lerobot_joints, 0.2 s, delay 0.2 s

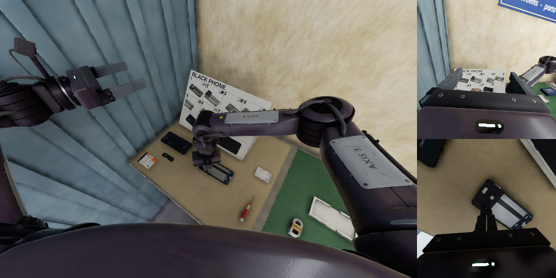R joints 83 3 -109 84 -70 -5 -23, 418 43 885, 0 0 -100, 25 -97 0, 3. L joints 0 41 42 133 -67 13 -101, 460 237 1303, 69 -72 -7, -71 -70 7, 110. Torso joints 811. Base. Head 5 54. Camera 128 9 1512, 58 5 -81, 9 -100 0
{"right_j1.pos": 83.2, "right_j2.pos": 3.1, "right_j3.pos": -109.2, "right_j4.pos": 83.8, "right_j5.pos": -69.8, "right_j6.pos": -4.9, "right_j7.pos": -23.4, "right_grip.pos": 2, "left_j1.pos": 0.2, "left_j2.pos": 41.4, "left_j3.pos": 42.0, "left_j4.pos": 133.4, "left_j5.pos": -67.1, "left_j6.pos": 12.7, "left_j7.pos": -101.3, "left_grip.pos": 100, "t1.pos": 811.2, "forward.pos": 0.0, "left.pos": 0.0, "turn_left.pos": 0.0, "pan.pos": 5.1, "tilt.pos": 54.0}

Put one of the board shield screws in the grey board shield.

{"right_j1.pos": 82.2, "right_j2.pos": 2.6, "right_j3.pos": -109.9, "right_j4.pos": 82.6, "right_j5.pos": -68.9, "right_j6.pos": -5.3, "right_j7.pos": -24.1, "right_grip.pos": 5, "left_j1.pos": 0.2, "left_j2.pos": 41.4, "left_j3.pos": 42.0, "left_j4.pos": 133.4, "left_j5.pos": -67.1, "left_j6.pos": 12.7, "left_j7.pos": -101.3, "left_grip.pos": 100, "t1.pos": 811.2, "forward.pos": -0.2, "left.pos": 0.0, "turn_left.pos": 0.0, "pan.pos": 5.2, "tilt.pos": 54.0}
